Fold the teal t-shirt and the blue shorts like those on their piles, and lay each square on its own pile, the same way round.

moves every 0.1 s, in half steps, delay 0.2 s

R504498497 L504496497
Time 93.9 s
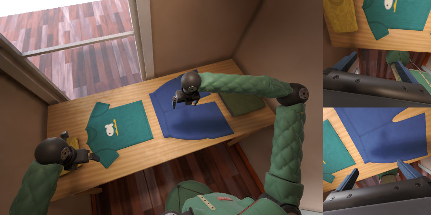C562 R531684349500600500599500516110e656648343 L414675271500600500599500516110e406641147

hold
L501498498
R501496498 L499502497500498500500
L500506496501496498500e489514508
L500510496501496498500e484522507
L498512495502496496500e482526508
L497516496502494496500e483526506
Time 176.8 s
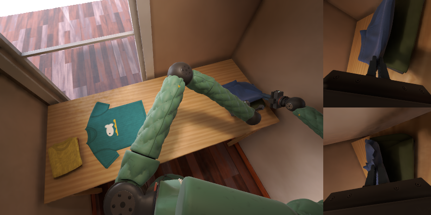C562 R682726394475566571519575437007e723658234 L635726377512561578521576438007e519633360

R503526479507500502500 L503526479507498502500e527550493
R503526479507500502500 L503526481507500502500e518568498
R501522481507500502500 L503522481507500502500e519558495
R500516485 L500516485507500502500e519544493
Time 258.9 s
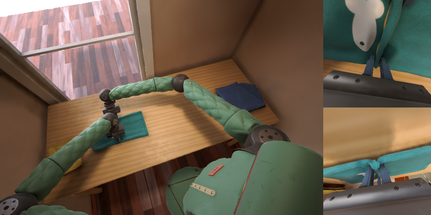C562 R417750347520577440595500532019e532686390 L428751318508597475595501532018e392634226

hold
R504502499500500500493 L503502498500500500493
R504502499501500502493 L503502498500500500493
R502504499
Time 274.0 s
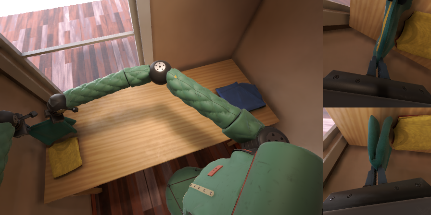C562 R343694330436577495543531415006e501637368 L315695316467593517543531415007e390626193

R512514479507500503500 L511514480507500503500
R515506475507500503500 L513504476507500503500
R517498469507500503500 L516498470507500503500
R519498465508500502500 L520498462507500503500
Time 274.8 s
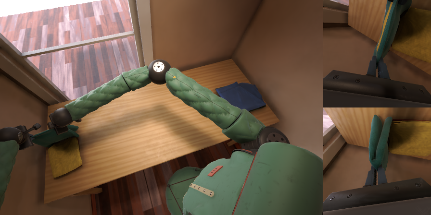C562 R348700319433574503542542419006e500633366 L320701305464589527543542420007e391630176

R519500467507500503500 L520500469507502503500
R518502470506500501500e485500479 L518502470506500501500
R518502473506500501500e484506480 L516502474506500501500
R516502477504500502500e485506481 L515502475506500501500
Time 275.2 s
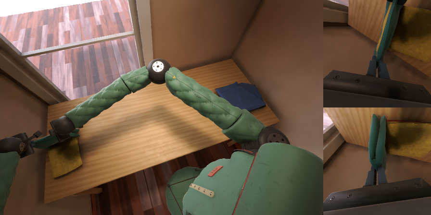C562 R351701311432573507541546422006e500631365 L323702298462587531541546422007e393631165

R514502481504500502500e486510483 L514502478504500502500
R513500484504500502500e487512485 L513500484504500502500
R513502484 L513502486
R511500488503500501500 L510500486503500501500
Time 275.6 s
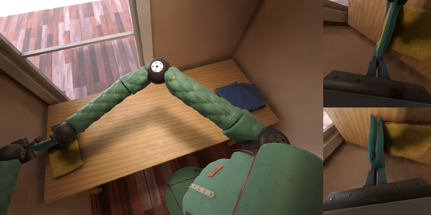C562 R354702307431572509541549423006e499628363 L326703293461586534541549423007e394633158

R509500489503500501500 L509498489503500501500
R507500493503502501500 L507498493
R507498495 L505498497501500502500
hold
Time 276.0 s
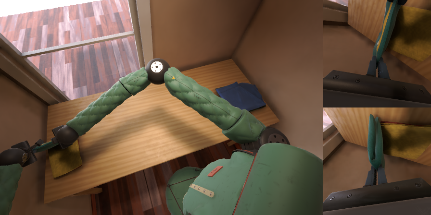C562 R355703304431571510541551424006e499628362 L327704290461585536541551424007e395634154

hold
hold
hold
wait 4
R505498497501498502500 L507496495
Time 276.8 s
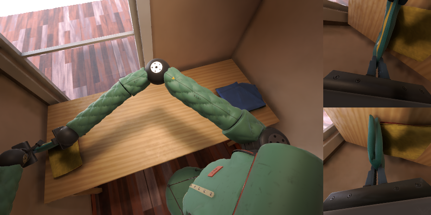C562 R355703304431571511540551424006e498628362 L327704290461585536541551424007e396634153

R507502493 L509498492
R509504489504498502500 L508502487503500501500
R509506484504500502500 L510506486504500502500
R509508482506500501500 L512510482505500504500
R512514479507500503500 L514512481507500503500
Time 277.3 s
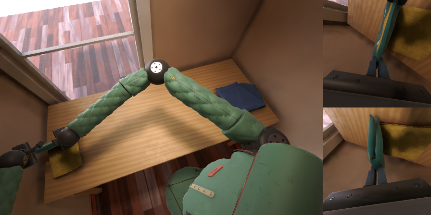C562 R356704303430570511541552425006e498628362 L328704288461584537541552425007e396635151

R514516478507500503500 L513516476507500503500
R516518477507500503500 L516516477507500503500
R516518477507500503500 L515518475508500502500
R515520475509500503500 L516520477508500502500e506512484
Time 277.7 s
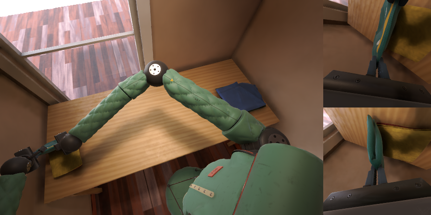C562 R358707298429569514540556427006e497629360 L330708284459582540540556427007e398638146

R513522476509500503500 L513522476507500503500
R513522476507500503500 L512522479508500504500
R514522481507502503500 L513524476508500504500
R512524479507500503500e478522472 L513524476508500502500
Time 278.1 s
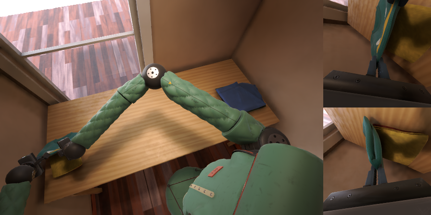C562 R360712293427567518539561431006e494631357 L332713279458579544539560430007e400640139

R513526476508500502500e478520469 L512524479508500502500
R512526479508500502500e481524472 L512526479507500503500
R514528481507500503500e480532475 L514526481507500503500
R512526482508500504500e483526475 L512524482507500503500
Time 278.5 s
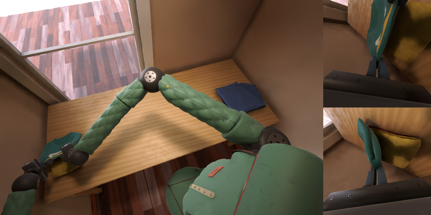C562 R362718289427564521538565434006e492633354 L334718275456576549538565434007e403644133

R512526482507500503500 L512526482507500503500
R512528482507500503500 L512528482507502503500
R510524483507502503500 L510526483507502503500
R512530482507500503500 L512528482507500503500
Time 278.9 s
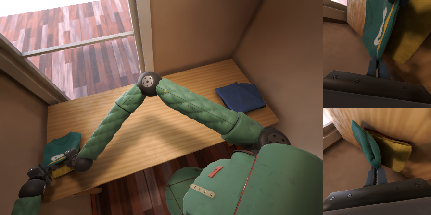C562 R364724285425562524537569438006e489636350 L336725270455572552537568437007e405647129

R512530482506500501500 L512528482507500503500
R513528486504500502500 L511530485506500501500
R511524488504500502500 L511526488504500502500
R509524489504500502500 L511524488504500502500
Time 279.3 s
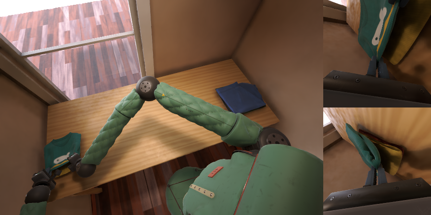C562 R365731281425560527536572441006e487640347 L338731267454569556535572440007e408650125

R508520490504500502500 L508518490504500502500
R508516490e490516478 L506516491
R507510493503500501500e488514479 L507510495e492504510
R505504497 L507506495501500502500e492496513
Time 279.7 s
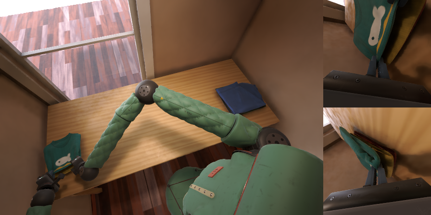C562 R367736279424558529535574443006e486644345 L339737264453567558535574442007e409652123

R503500501
L504504499
hold
hold
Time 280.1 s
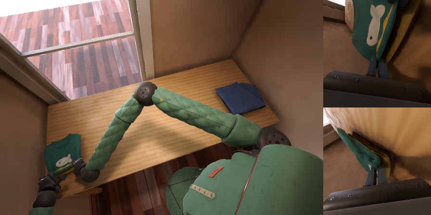C562 R367738278424557530534575444006e485645343 L340739263453566559534575443007e409652123

hold
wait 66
R501490502500500500512 L502492503499500498511
R501484504500500500526 L501486504499500498525
R499480506 L499482506500500500500
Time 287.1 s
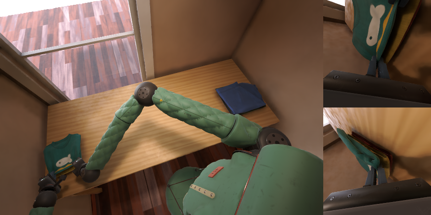C562 R367739278424557529535575444006e485645343 L340739263453566559534575443007e409652123

R501482502 L503486501
R505484494 L507484493
R512486482 L512484482
R517486471 L517486471
